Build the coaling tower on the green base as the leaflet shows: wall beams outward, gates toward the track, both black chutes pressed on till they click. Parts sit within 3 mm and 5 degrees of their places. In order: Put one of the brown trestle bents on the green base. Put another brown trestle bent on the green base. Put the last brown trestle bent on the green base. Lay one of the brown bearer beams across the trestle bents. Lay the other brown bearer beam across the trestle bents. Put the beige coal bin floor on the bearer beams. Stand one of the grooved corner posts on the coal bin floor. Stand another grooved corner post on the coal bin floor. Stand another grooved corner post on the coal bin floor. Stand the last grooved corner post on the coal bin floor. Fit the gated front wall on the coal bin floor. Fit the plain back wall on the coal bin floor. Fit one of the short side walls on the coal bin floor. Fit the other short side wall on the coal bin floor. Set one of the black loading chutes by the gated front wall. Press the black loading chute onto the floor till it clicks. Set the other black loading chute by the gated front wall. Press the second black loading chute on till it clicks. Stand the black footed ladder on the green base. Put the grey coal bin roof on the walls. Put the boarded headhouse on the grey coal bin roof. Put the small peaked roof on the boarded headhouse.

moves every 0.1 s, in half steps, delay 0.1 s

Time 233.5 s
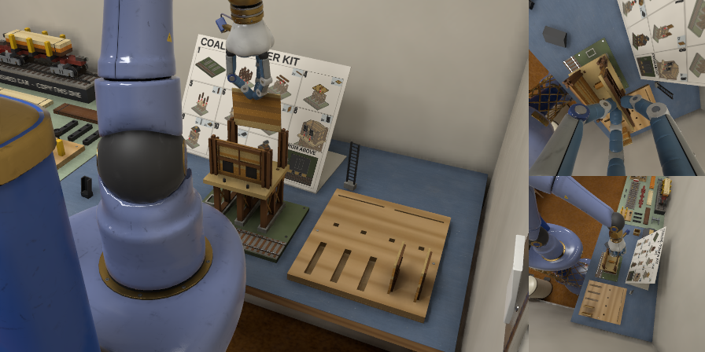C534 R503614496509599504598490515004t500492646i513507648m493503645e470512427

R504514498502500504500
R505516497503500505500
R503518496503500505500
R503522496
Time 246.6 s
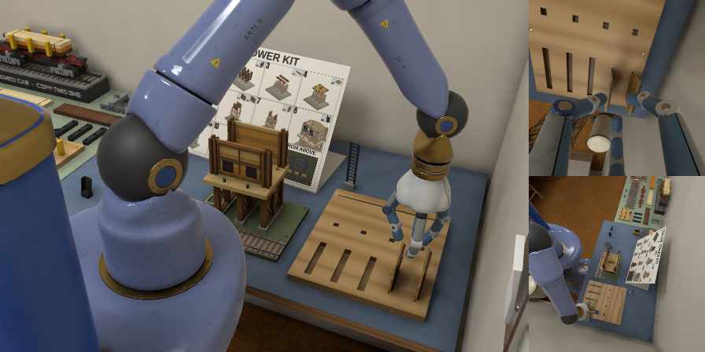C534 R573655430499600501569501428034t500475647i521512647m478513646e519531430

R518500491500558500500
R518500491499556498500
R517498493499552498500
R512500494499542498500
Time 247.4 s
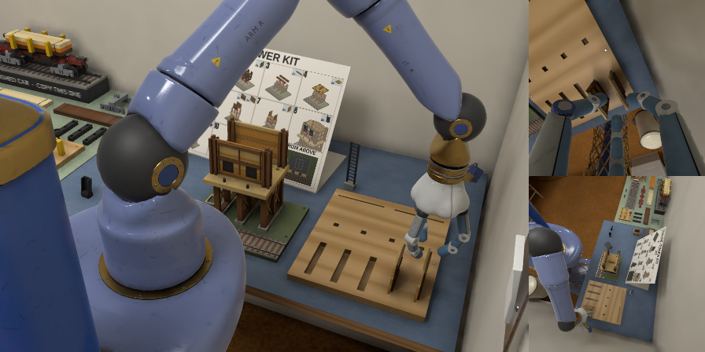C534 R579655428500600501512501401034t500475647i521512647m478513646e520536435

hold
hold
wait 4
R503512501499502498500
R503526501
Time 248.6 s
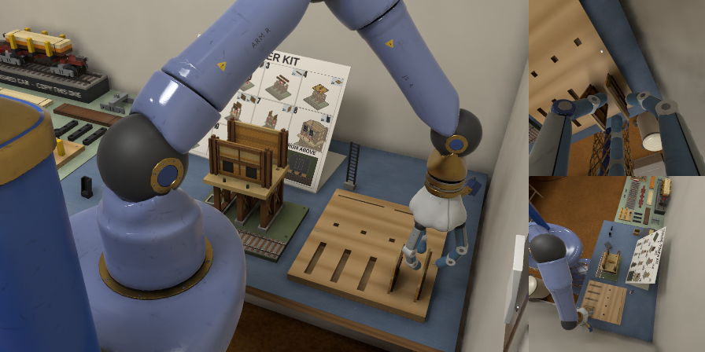C534 R580662427500600500510500400034t500475647i521512647m478513646e523540436

R500508500
R500502500
hold
Rt500503500i497498500m502499500
Rt500505500i495497500m504498500
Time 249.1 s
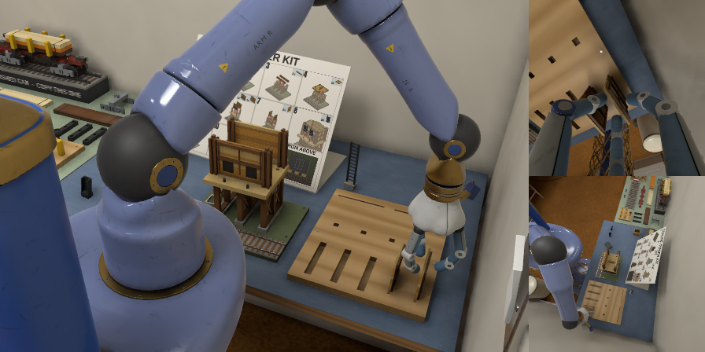C534 R580663427500600500510500400034t500475647i521512647m478513646e524541436

Rt500505500
Rt500505500i495497500m504498500
Rt500505500i495497500m504498500
Rt500505500i495497500m504498500
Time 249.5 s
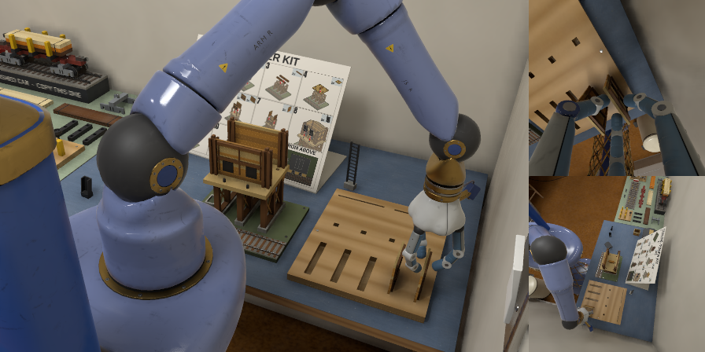C534 R580663427501600500510500401024t500481647i517510647m482511647e524541436

Rt500505500i495497500m504497500
Rt500505500i495497500m504497500
Rt500505500i499500500m504497500
Rt500506500i500500499m505498500
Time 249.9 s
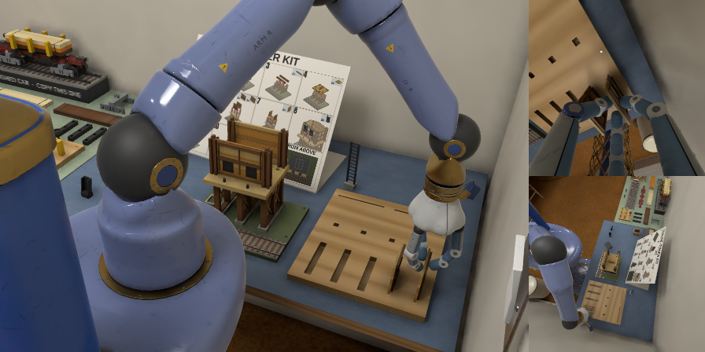C534 R580663427501600500510500401014t500486647i512507648m486508647e524541436

Rt500507499m505498500
Rt500507499m505497500
Rt500507499m505497500
Rt500504498i495497498m503498498
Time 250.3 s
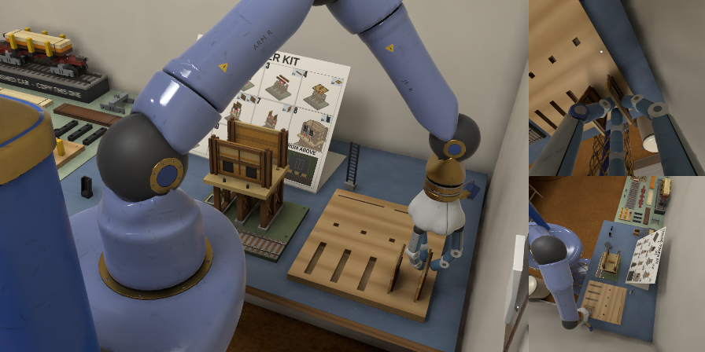C534 R580663427501600500510500401008t500491648i514509648m490505647e524541436

Rt500506496i491494495m507497495
Rt500507495i489493494m508496494
R502496499
R502484499t500506497i491494496m505498497
R500472500t500505497i492495496
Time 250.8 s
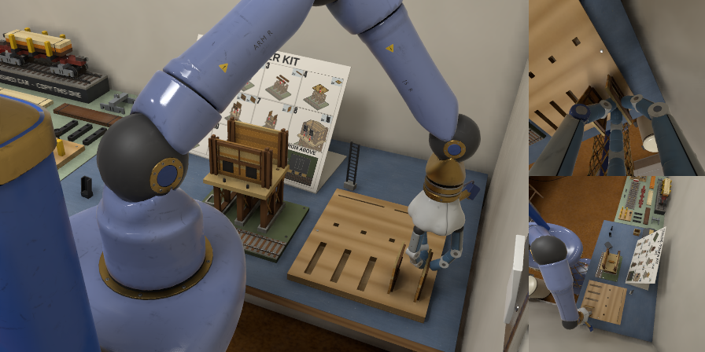C534 R580663427500600500510500401005t500492647i513508647m493503646e524541436

R498472501t500506497i491494496
R498482501t500505498i492495496m504499498
R500490500
hold
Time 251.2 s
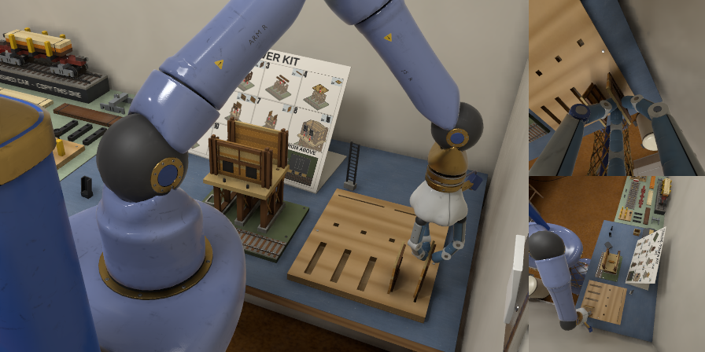C534 R580658428501600500510500401005t500492646i513509647m493503645e521538436

Ri493494496
hold
hold
R500482500
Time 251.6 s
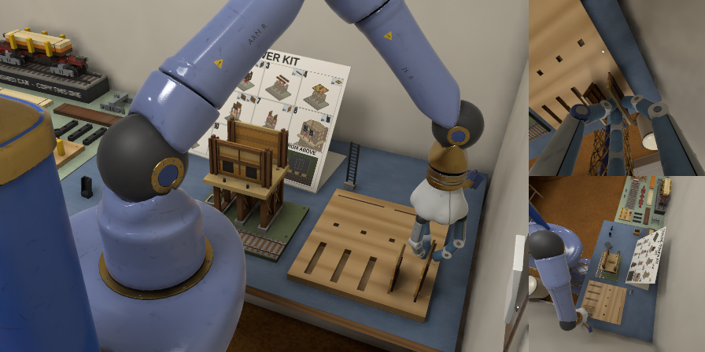C534 R580658427501600500510500400005t500492647i513509647m493503645e521538436

R497460504
R488434515498500501500
R478414527
R462404545496498500500t500505497i492494496m505498497
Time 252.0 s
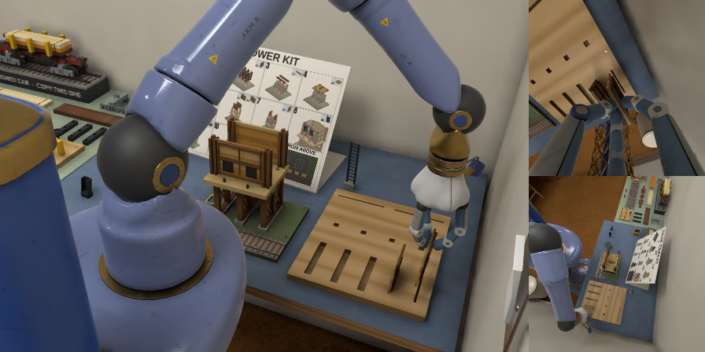C534 R579649429501600500510500400005t500492647i513509647m493503645e516533436

R447406559493496499500t500506497i491493495m506498497
R435416570493496499500m507497496
R429426576494496501500t500506497i490493495
R421436577494498501500
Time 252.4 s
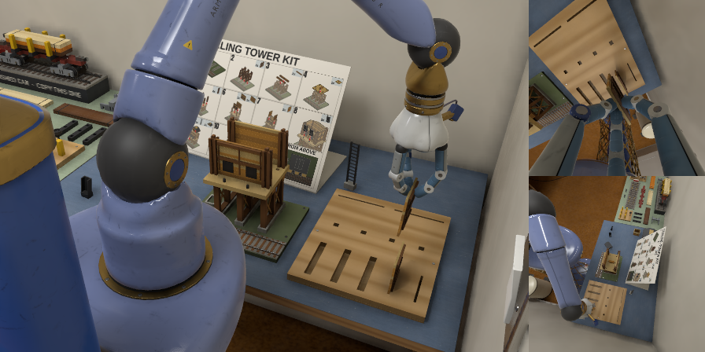C534 R568629441502600496512496401005t500492647i513509647m493503645e498523436

R415446578492498502500
R407452578492496502500
R405458577494496501500e432488495
R401464574496498500500
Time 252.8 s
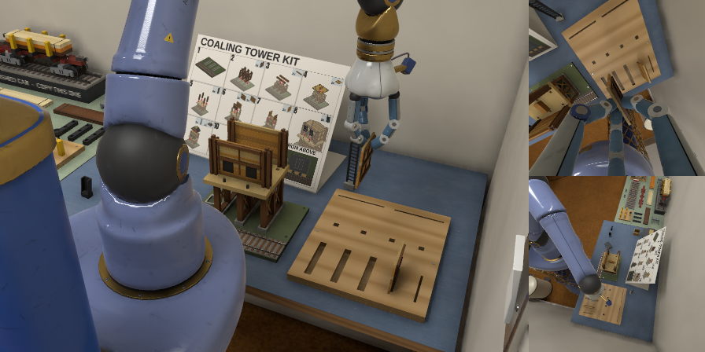C534 R550617458502600491514491401004t500492647i513509647m493503645e482517435

R398470572
R397478567
R401484561499500503500
R418490545
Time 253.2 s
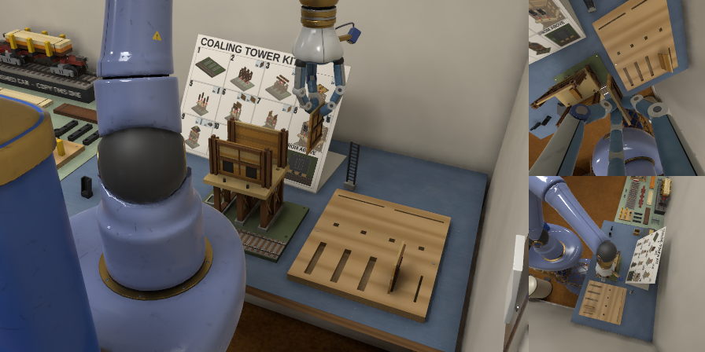C534 R528610474503599490515489402004t500492647i513509647m493503645e469515433

R438496532
R460500519t500505497i492493495m506499497
R478502509t500504498i493494496m504500498
R493502504
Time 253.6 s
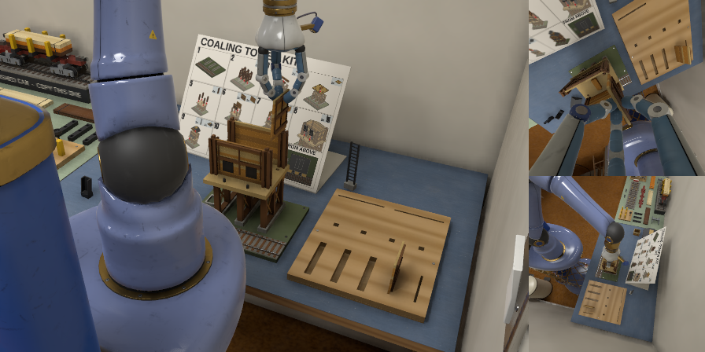C534 R514609482503599489515489402004t500492647i513509647m493503645e464514432

hold
R500500500i493494496
hold
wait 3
R500502500
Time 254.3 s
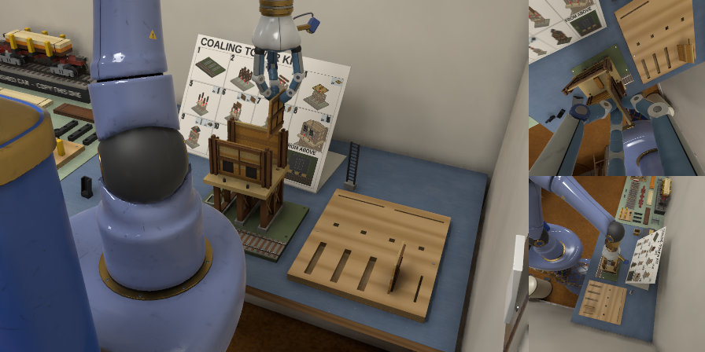C534 R513609483502599489515489402005t500492647i513508647m493503645e464515432

R499506498499500498500
R501510497
R502510499499500498500
R502508499
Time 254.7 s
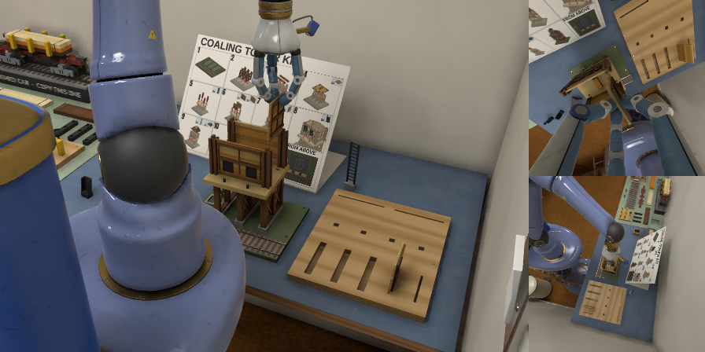C534 R513611483503599489515489402005t500492647i513508647m493503645e463515432

R500506500
R500504500
R501504502
R501504502
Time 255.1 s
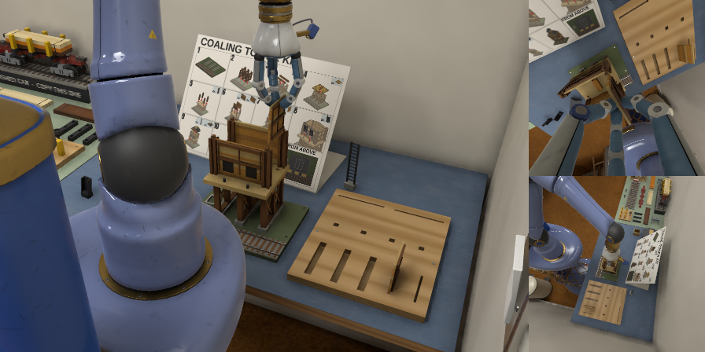C534 R513612483504599489515488402005t500492647i513508647m493503645e463515433

R501504502
R501504502
R501504502
R500504500
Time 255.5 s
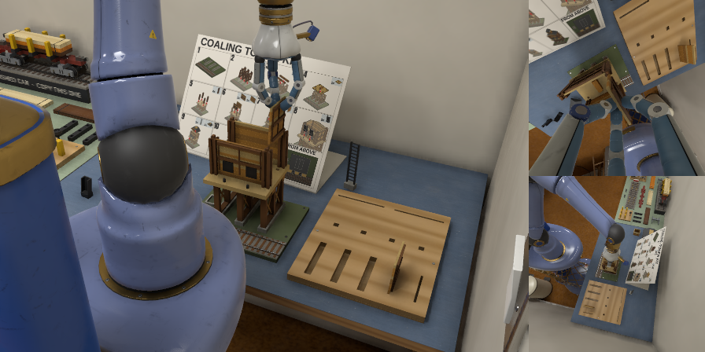C534 R514613483504599489515488402005t500492647i513508647m493503645e463516434

R499504498
R499504498
hold
hold
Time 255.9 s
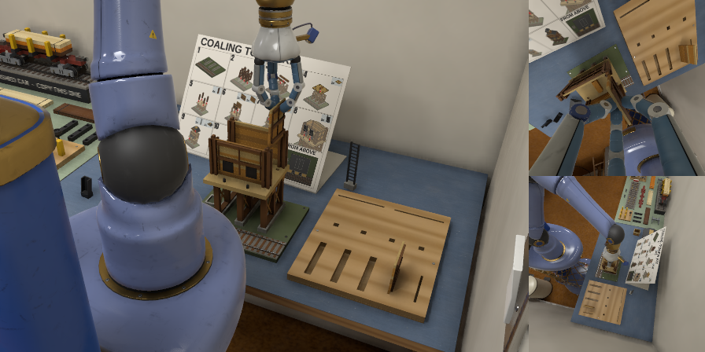C534 R513614483504599489515488402005t500492647i513508647m493503645e463516435

hold
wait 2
R499506498504500498500
R497514495507500496500
R498516492509500495500
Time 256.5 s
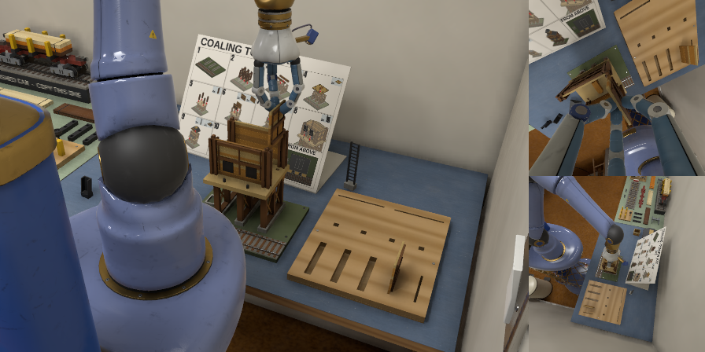C534 R513616483505599490515490402005t500492647i513508647m493503645e463516434

R498516492509500495500
R498522496
R499526498504500498500
R500532500
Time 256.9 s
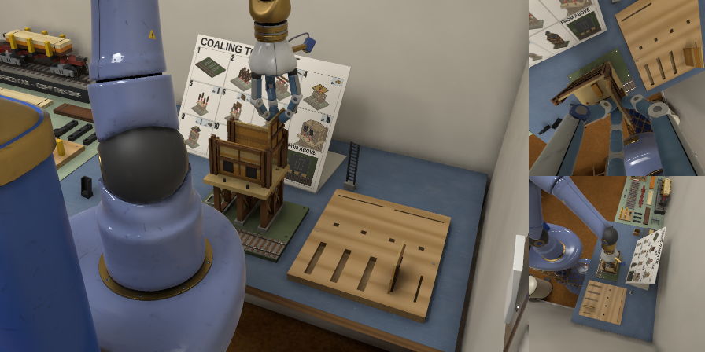C534 R513620482507600495515494401005t500492647i513508647m493503645e462515432

R500534500
R500536500
R500534500
R502530499t499505497
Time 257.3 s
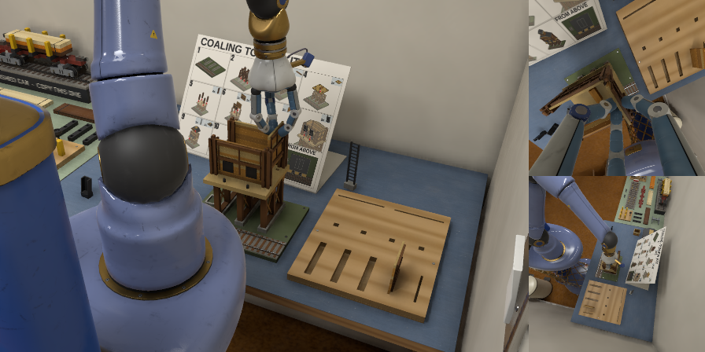C534 R513628482507600496515495401005t500492647i513508647m493503645e462517436

R500522500t499506497i492493495m506499498
R500516500t499505498i493494496m504500499
R500510500t499504498
R500506500t499505498m504500498
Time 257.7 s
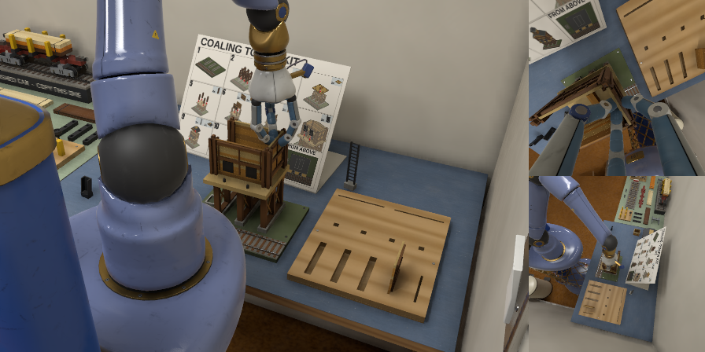C534 R513633482507600496515495401005t500492647i513508647m493503646e463519439

R500506500t499505498
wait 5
Rt500502499i496497498m502500499
Rt500500499i499500500m501500500
Rt500499500i501500500m499501500
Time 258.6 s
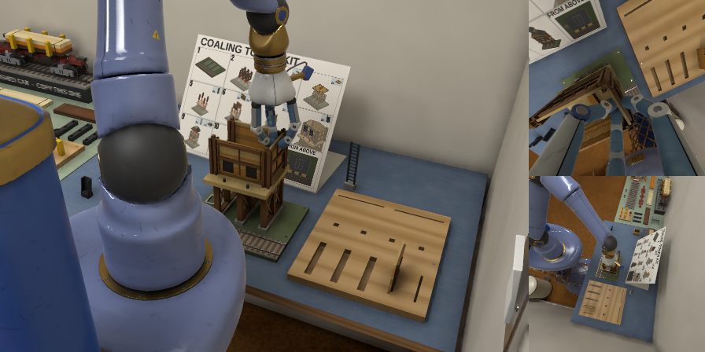C534 R513634482507600496515495401005t500492647i513509647m493504645e463519440

Rt500498500i501500500m498501500
Rt500498500i502501499
Rt500497500i502501499m497502500
Rt500489500i507503499m492505501
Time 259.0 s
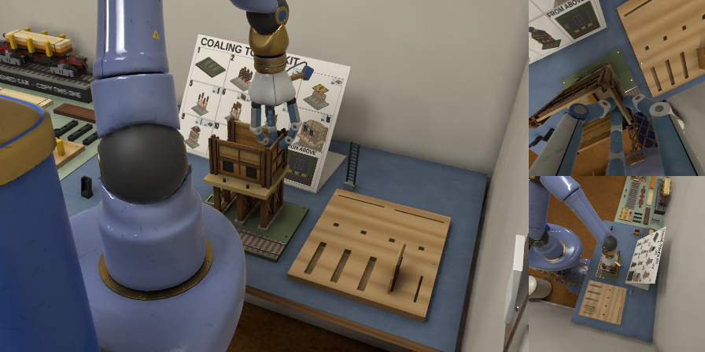C534 R513634482507600496515495401009t500490647i515510647m491504645e463519440

Rt500489500m492505501
Ri504501500
Ri500499500m496503501
R500492500i497498500
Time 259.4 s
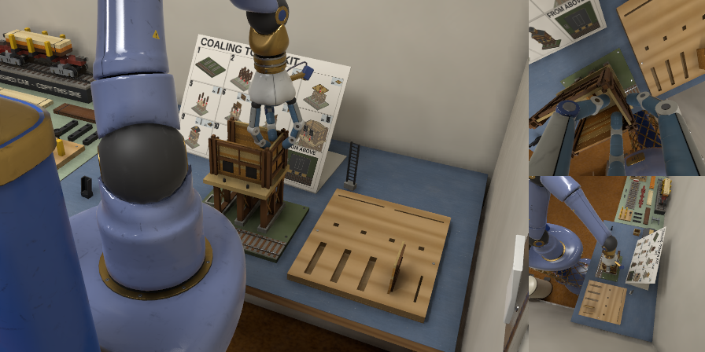C534 R513634482507600496515495401027t500479647i521512647m483509646e463519440

R498476501m499501500
R508462494
R529456478
R554472461
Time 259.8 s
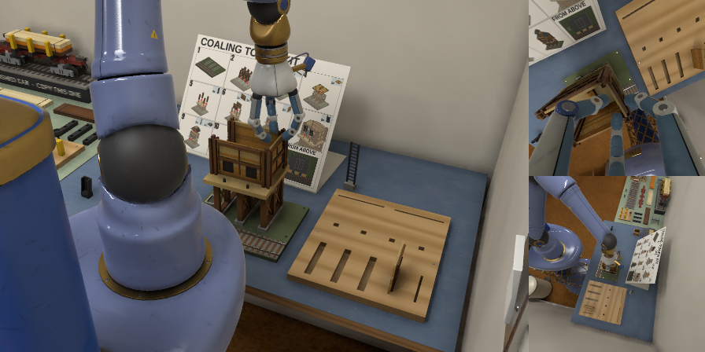C534 R514628481508600496515495401026t500479647i518510647m482510647e463517437

R580502442499502503500
R591526432
R594538429499502503500
R591542428500504504500t500496500i504502500m496502500
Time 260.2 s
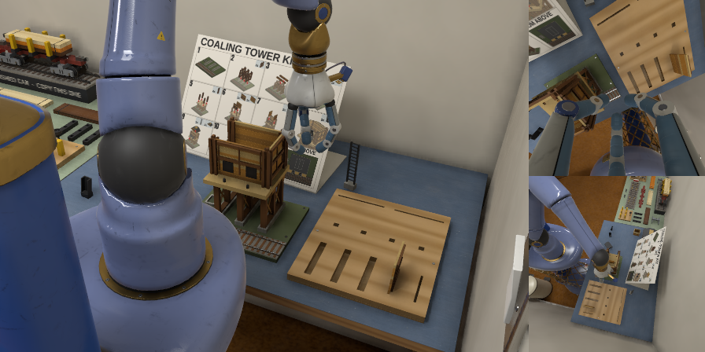C534 R531629468505600496514495401026t500479647i518510647m482510647e471516435

R588548427500504504500
R586550428500504504500i503502500
R585552426499504503500
R581554426501504502500
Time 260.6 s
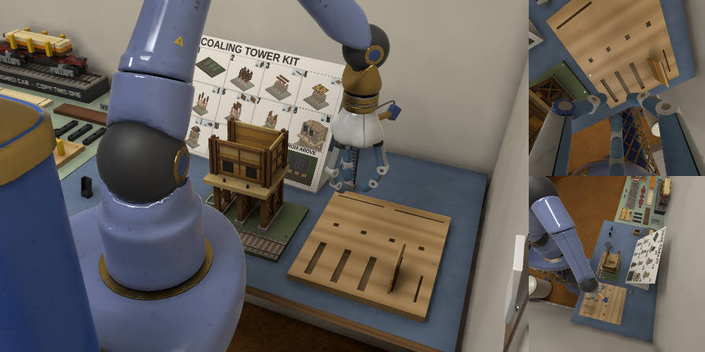C534 R550640451501600496511496401033t500475647i521512647m479512647e488522440

R574554430501504502500
R563548440
R547538453
R531526468
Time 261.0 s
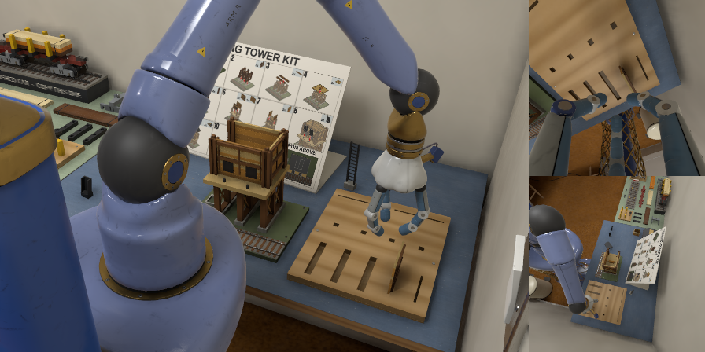C534 R565652436499600496509496401034t500475647i521513647m478512647e507530440

R518516482
R509508491
hold
hold
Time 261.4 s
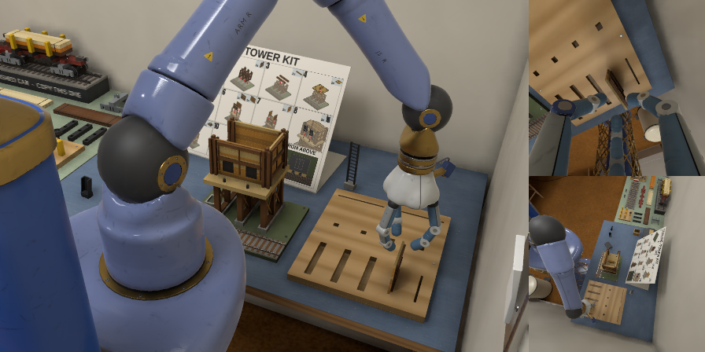C534 R569655432499600496509496401034t500475647i521513647m478512647e512533439

hold
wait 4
R500512500504498500500
R499526498508498498500
R499532498506500499500
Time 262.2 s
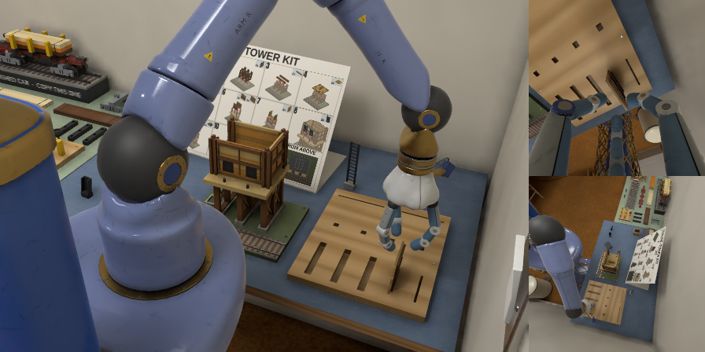C534 R569656432499600497510497401034t500475647i521513647m478512647e513533439

R500530500
R500522500
R500514500
R499508498
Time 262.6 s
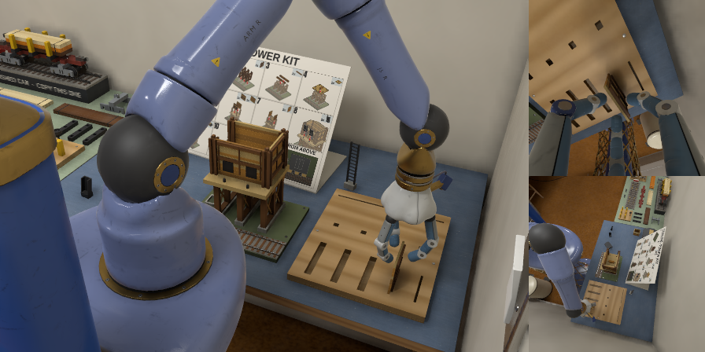C534 R569662432500600500510500401034t500475647i521513647m478512647e517536438

hold
hold
Rt500503500i498498500m502499500
Rt500505500i496497500m504498500
Rt500505500m504498500
